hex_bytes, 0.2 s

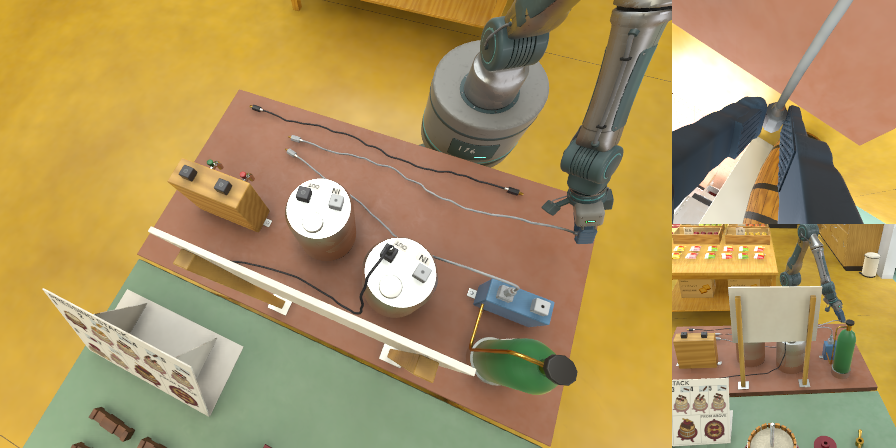R 531 833 261, 37 88 -30, 21 23 95, 18. Base. Camera 980, -8 94 33, 100 9 0

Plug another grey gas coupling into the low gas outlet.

80470473F86F8F267FFFF800800800
